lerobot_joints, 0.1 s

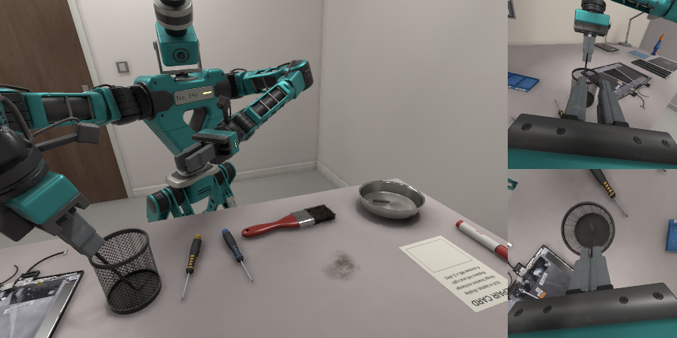R joints 109 63 -104 59 -66 103 -107, 469 -464 142, -10 30 -95, 96 27 -1, 5. L joints 98 4 -110 98 -40 -20 -41, 408 -254 179, 21 -97 -9, -98 -21 0, 20. Torso joints 141. Camera 846 -504 369, -64 65 -41, 73 68 -7
{"right_j1.pos": 108.9, "right_j2.pos": 62.7, "right_j3.pos": -104.5, "right_j4.pos": 59.4, "right_j5.pos": -66.1, "right_j6.pos": 103.0, "right_j7.pos": -106.6, "right_grip.pos": 5, "left_j1.pos": 98.0, "left_j2.pos": 3.6, "left_j3.pos": -109.6, "left_j4.pos": 97.7, "left_j5.pos": -39.9, "left_j6.pos": -20.3, "left_j7.pos": -41.4, "left_grip.pos": 21, "t1.pos": 141.0}

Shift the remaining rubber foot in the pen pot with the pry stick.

{"right_j1.pos": 109.1, "right_j2.pos": 63.0, "right_j3.pos": -104.3, "right_j4.pos": 59.8, "right_j5.pos": -65.7, "right_j6.pos": 103.3, "right_j7.pos": -105.7, "right_grip.pos": 0, "left_j1.pos": 98.0, "left_j2.pos": 3.6, "left_j3.pos": -109.6, "left_j4.pos": 97.7, "left_j5.pos": -39.9, "left_j6.pos": -20.3, "left_j7.pos": -41.4, "left_grip.pos": 21, "t1.pos": 141.0}
